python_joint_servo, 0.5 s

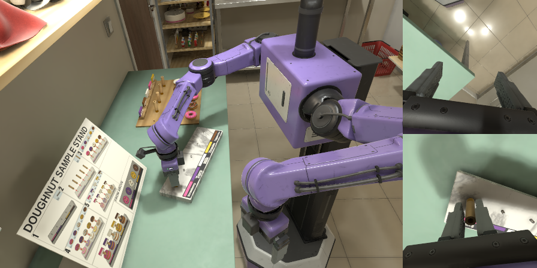R joints 86 -8 88 56 -59 -105 -81, 524 113 61, 0 0 -100, -3 -100 0, 23. L joints 31 125 146 127 89 90 -172, 334 440 170, 0 0 -100, -34 94 0, 94. Torso joints 774. Base. Camera 472 741 780, -7 -76 -65, -98 18 -10
right.servo_j([1.505, -0.147, 1.538, 0.971, -1.034, -1.831, -1.418])
right.gripper.move(0.023)
left.servo_j([0.549, 2.184, 2.551, 2.214, 1.558, 1.562, -3.006])
left.gripper.move(0.094)
torso.move(0.774)
base.move(0.000, 0.000, 0.000)

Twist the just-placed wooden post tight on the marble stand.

right.servo_j([1.495, -0.150, 1.556, 0.963, -1.045, -1.848, -1.684])
right.gripper.move(0.010)
left.servo_j([0.549, 2.184, 2.553, 2.213, 1.559, 1.565, -3.008])
